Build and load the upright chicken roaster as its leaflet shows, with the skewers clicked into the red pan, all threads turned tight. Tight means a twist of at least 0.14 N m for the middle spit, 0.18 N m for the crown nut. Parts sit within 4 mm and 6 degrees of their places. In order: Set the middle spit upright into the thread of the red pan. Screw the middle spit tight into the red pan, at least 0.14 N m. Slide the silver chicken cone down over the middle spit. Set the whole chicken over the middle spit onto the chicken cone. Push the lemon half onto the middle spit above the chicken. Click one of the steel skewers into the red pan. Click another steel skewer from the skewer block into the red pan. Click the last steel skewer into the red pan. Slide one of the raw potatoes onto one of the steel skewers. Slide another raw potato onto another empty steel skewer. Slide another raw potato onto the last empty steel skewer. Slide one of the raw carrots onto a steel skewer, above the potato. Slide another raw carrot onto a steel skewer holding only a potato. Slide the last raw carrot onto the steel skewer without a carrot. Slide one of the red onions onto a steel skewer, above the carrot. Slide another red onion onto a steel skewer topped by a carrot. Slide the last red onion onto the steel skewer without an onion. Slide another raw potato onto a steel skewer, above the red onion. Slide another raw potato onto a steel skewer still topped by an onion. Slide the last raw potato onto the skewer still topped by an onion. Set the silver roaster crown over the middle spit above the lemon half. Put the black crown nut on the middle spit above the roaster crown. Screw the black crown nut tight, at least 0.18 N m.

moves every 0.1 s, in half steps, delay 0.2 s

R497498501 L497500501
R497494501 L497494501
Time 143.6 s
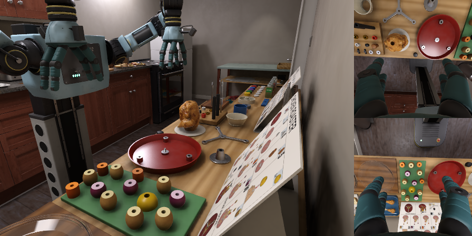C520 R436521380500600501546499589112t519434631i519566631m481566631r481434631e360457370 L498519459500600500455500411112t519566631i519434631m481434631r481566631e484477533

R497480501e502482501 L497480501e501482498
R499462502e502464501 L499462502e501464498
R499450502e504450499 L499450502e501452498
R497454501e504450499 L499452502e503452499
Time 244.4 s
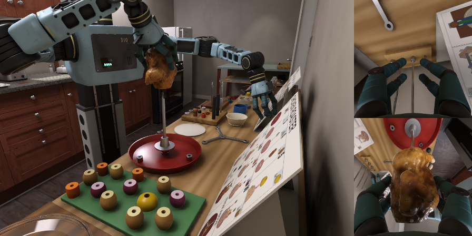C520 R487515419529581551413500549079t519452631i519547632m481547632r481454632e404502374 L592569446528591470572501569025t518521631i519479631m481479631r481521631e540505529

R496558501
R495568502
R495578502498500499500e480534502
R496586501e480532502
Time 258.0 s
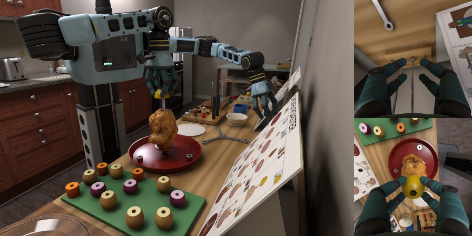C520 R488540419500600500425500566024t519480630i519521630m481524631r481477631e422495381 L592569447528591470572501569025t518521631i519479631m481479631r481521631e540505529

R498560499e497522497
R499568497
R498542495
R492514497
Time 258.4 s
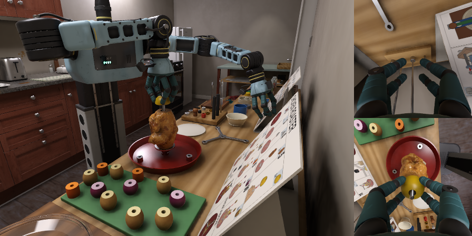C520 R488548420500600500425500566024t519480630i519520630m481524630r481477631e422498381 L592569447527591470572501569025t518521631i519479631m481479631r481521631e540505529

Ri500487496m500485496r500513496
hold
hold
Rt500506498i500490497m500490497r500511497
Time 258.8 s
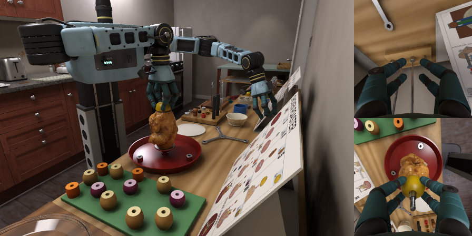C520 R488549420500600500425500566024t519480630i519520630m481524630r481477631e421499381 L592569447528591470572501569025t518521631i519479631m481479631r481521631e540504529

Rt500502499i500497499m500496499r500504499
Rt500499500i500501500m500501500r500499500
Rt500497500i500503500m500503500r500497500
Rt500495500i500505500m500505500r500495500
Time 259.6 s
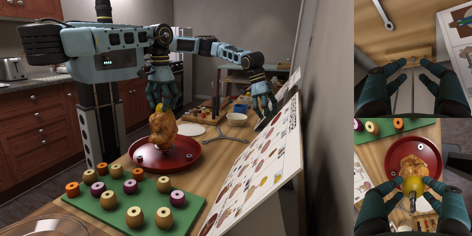C520 R487550419500600500425500566047t519468631i519531631m481534631r481466631e421499380 L592568446528591470572501569025t518521631i519479631m481479631r481521631e540504529

Rm500497500r500502500
hold
hold
R496492499
R495464496
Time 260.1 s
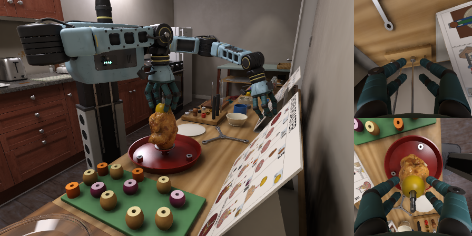C520 R488550419500600500425500566052t518466631i519534631m481534631r481465631e421499380 L592569447528591470572501569025t518521631i519479631m481479631r481521631e540504529

R489438490501504498500
R469436457506516494500
R445456421513528488500
R424484390517540483500
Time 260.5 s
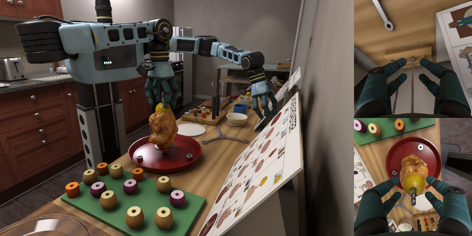C520 R487543418501600500426501567052t518466631i519534631m481534631r481466631e419496379 L592569447528591470572501569025t518521631i519479631m481479631r481521631e540504529

R413504374517546481500e339522458
R408516370516548478500e330520478
R409520368514548478500e327518496
R408522370511548476500e336518514
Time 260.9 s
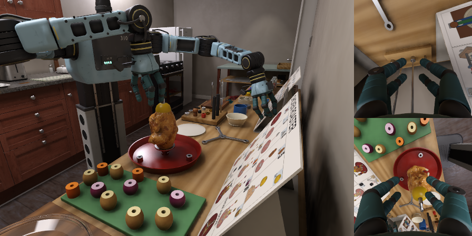C520 R475540400512599508443500582052t518466631i519534631m481534631r481466631e392499372 L592569446528591470572501569025t518521631i519479631m481479631r481521631e540505529

R410522370511548476500e350512527
R418520384507542479500e373504534
R432516404504536482500
R458510440502522488500
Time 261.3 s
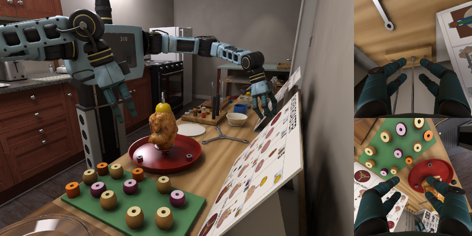C520 R461544378530595510469500595052t518466631i519534631m481534631r481466631e366502376 L592568447528591470572501569025t518521631i519479631m481479631r481521631e540505529

R478504471
R494500494
hold
hold
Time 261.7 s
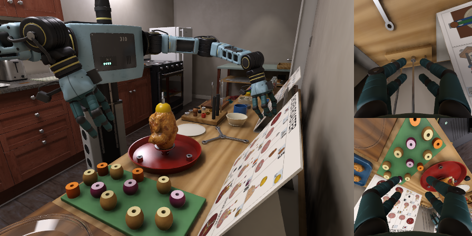C520 R454546367537593507481500598052t518466631i519534631m481534631r481466631e358501379 L592568446528591470572500569025t518521631i519479631m481479631r481521631e540505529

hold
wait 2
R501500503
hold
hold
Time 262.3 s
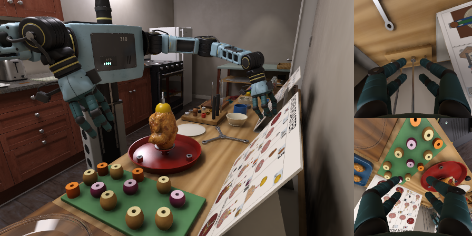C520 R454546367537593507481500598052t518466631i519534631m481534631r481466631e358501379 L592568446528591470572500569025t518521631i519479631m481479631r481521631e540505529

R499498504
hold
hold
hold
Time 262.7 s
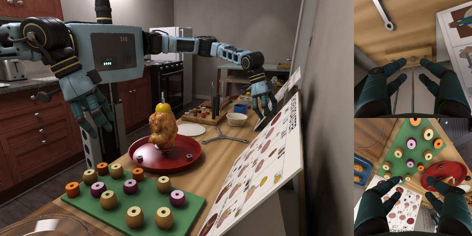C520 R454546368537593507481500598052t518466631i519534631m481534631r481466631e358501378 L592568446528591470572501569025t518521631i519479631m481479631r481521631e540505529

L513500488
L526502473
L537504462
L537504462501500498500
L525502473
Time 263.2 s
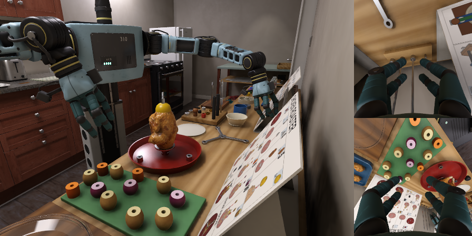C520 R454546368537593507481500598052t518466631i519534631m481534631r481466631e358501378 L595569444527592470572501569025t518521631i519479631m481479631r481521631e540506523

hold
hold
hold
hold
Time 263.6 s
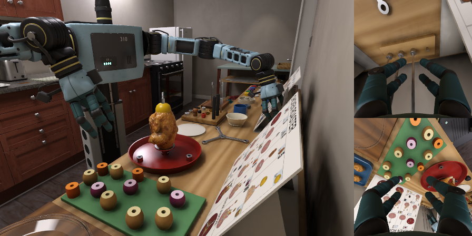C520 R454546367537593507481500598052t518466631i519534631m481534631r481466631e358501379 L599570439528592471572500569025t518521631i519479631m481479631r481521631e539507517

hold
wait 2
L499498502
L501498503
L501498503
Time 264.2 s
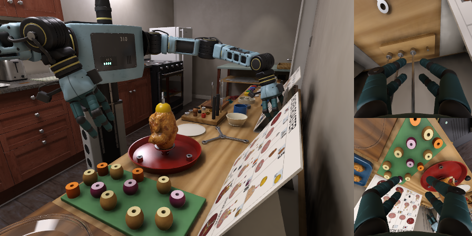C520 R454546368537593507481500598052t518466631i519534631m481534631r481466631e358501379 L599569439528591471572500569025t518521631i519479631m481479631r481521631e539507517

hold
hold
Lt500509500i500494500m500503501r500497501
Lt500510501i500493501m500505500r500495500
Lt500511501i500493501
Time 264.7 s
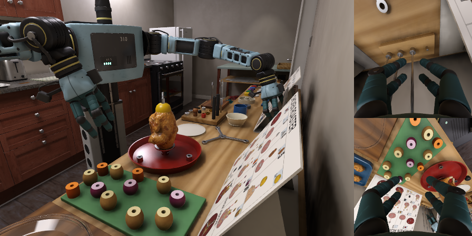C520 R454546368537593507481500598052t518466631i519534631m481534631r481466631e358501379 L600569439528591471572500569026t518521631i519479631m481479631r481521631e539507517

Lt500510500i500493501m500506499r500494499
Lt500508499i500494500m500506499r500494499
Li500494500m500506499r500494499
Li500494500m500506499r500494499
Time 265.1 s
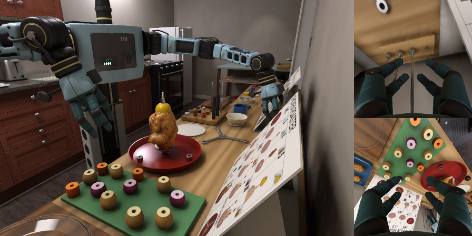C520 R454546368537593507481500598052t518466631i519534631m481534631r481466631e358501379 L600569439528591471572500569048t518535632i519471632m481485631r481515631e539507517

Li500494499m500506498r500494498
Li500495499m500506498r500494498
Lm500506498r500494498
hold
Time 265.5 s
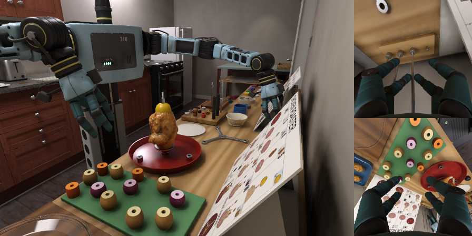C520 R454546368537593507481500598052t518466631i519534631m481534631r481466631e358501379 L600569439528591471572500569058t518539631i519464631m481490630r481509630e539507517

hold
L497468501
L497442501
L494430500500502500500
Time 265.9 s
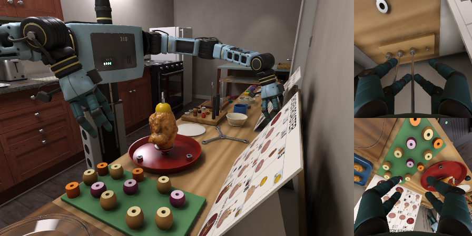C520 R454546368537593507481500598052t518466631i519534631m481534631r481466631e358501379 L599569439528591471572500569061t518539631i519462631m481491630r481509630e540507517

L487440500500506500500
L476458496500514500500
L463474491500522500500
L443486482500534500500e502490513
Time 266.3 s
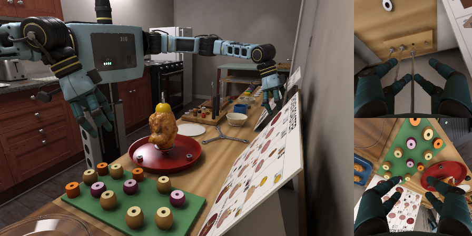C520 R454546368537593507481500598052t518466631i519534631m481534631r481466631e358501379 L598559439528591470574500568061t518539631i519462631m481491630r481509630e540503519

L423490477500546500500
L401492469500560500500
L384492463499570502500
L369492458499580502500
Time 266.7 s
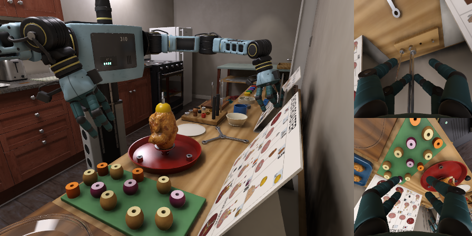C520 R454546368537593507481500598052t518466631i519534631m481534631r481466631e358501379 L588557436521591465586499551061t518539631i519462631m481491630r481509630e540502523

L357492454499588502500
L348492450499594502500e499502478
L345494447499596502500
L347498448499594502500
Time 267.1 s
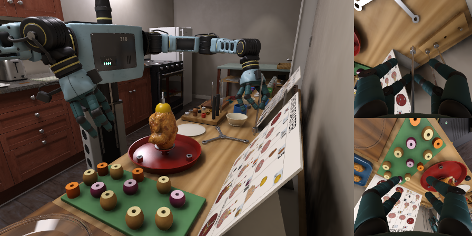C520 R454546368537593507481500598052t518466631i519534631m481534631r481466631e358501378 L566555428503591460600499506061t518539631i519462631m481491630r481509630e540503523

L349502448499592502500
L358506452499588502500
L367508455499580502500
L384514461499570502500e482510430
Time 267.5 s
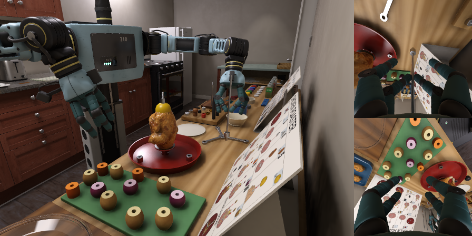C520 R454546368537593507481500598052t518466631i519534631m481534631r481466631e358502378 L540555419481591464588500453061t518539631i519462631m481491630r481509630e539504513

L403518468499558502500
L426522476500544500500
L447524483500532500500
L465522490498522499500
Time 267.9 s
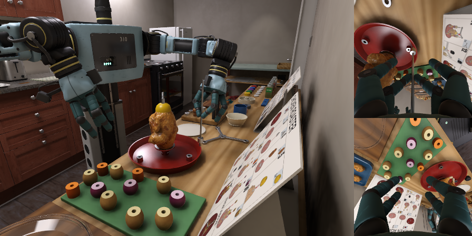C520 R454546367537593507481500598052t518466631i519534631m481534631r481466631e358501378 L520558412468591475562500422061t518539631i519462631m481491630r481509630e536506502

L478518496497514501500
L489512500
L495508502
hold
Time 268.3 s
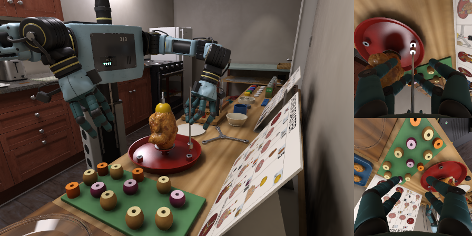C520 R454546367537593507481500598052t518466631i519534631m481534631r481466631e358501379 L514562410465591479551500414061t518539631i519462631m481491630r481509630e535508498

hold
hold
hold
hold
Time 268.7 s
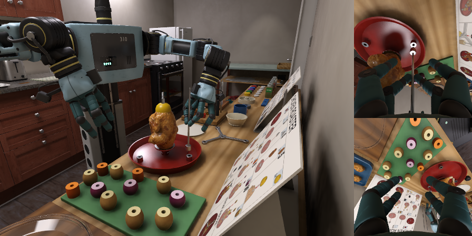C520 R454546367537593507481500598052t518466631i519534631m481534631r481466631e358501379 L514563410465591479551500414061t518539631i519462631m481491630r481509630e535509498

hold
hold
L501500504
hold
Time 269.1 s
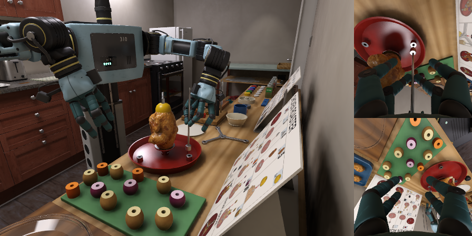C520 R454546367537593507481500598052t518466631i519534631m481534631r481466631e358502379 L514563410465591479551500414061t518539631i519462631m481491630r481509630e535509498

hold
hold
hold
hold
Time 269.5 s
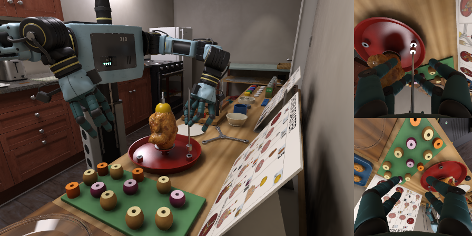C520 R454546367537593507481500598052t518466631i519534631m481534631r481466631e358501379 L514563410465591479551500414061t518539631i519462631m481491630r481509630e535509499

hold
hold
hold
hold
